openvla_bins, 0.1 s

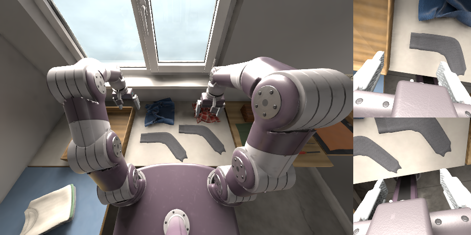R 159 -22 609, 0 58 82, 100 0 0, 94. L -280 -65 702, 0 58 82, 100 0 0, 94. Base. Head 0 55. Camera 1646, 0 -57 -82

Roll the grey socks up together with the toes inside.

125 132 131 128 123 121 217 128 128 128 128 128 128 255 128 128 128 128 128
